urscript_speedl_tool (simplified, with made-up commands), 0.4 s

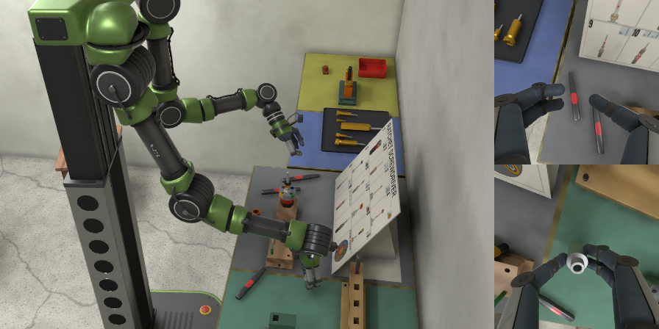R 158 1320 1119, 7 100 -2, 28 -4 -96, 21, tips 0 -20 145, 12 18 147, -12 18 147. L 169 1239 1634, 57 82 -2, -4 0 -100, 32, tips 0 25 130, 12 -24 131, -12 -24 131. Base. Camera 2223, -1 62 78, 100 2 0

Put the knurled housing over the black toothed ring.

right: speedl(in_tool([0.030, -0.065, -0.027, -0.30, 0.49, -1.18]), a=5)
right: rq_move(242)
right: set_thumb([0.000, 0.000, 0.000])
right: set_index([0.000, 0.000, 0.000])
right: set_middle([0.000, 0.000, 0.000])
left: speedl(in_tool([0.000, 0.000, 0.000, 0.00, 0.00, 0.00]), a=5)
left: rq_move(190)
left: set_thumb([0.000, 0.000, 0.000])
left: set_index([0.000, 0.000, 0.000])
left: set_middle([0.000, 0.000, 0.000])
set_base([0.000, 0.000, 0.000])
